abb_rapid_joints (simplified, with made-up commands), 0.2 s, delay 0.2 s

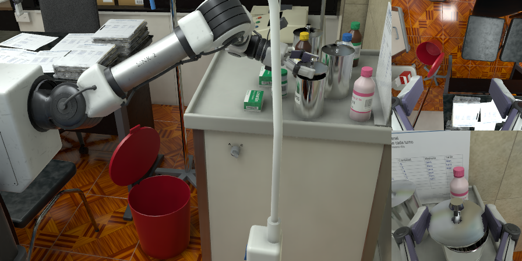R joints 151 57 98 -132 -93 -55, 453 -764 1221, -8 -96 -25, -100 9 0, 82. L joints 156 0 84 0 -71 0, 564 247 1309, 0 0 -100, 0 100 0, 96. Torso joints 759. Camera -710 -747 1740, 81 23 -53, 24 -97 -6
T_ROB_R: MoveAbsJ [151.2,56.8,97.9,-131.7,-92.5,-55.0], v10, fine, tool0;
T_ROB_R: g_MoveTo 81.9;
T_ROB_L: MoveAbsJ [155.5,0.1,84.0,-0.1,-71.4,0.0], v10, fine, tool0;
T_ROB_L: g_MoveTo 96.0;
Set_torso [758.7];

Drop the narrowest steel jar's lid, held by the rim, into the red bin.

T_ROB_R: MoveAbsJ [152.3,56.3,98.2,-131.1,-92.9,-55.8], v40, fine, tool0;
T_ROB_R: g_MoveTo 69.5;
T_ROB_L: MoveAbsJ [155.5,0.2,84.0,-0.1,-71.4,0.0], v10, fine, tool0;
